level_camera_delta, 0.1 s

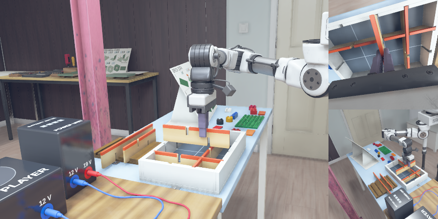R 105 274 839, 0 100 0, -44 0 -90, 5. Base. Camera 385, -1 23 97, 100 4 0

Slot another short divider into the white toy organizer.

R500502500500499500495 B500500500
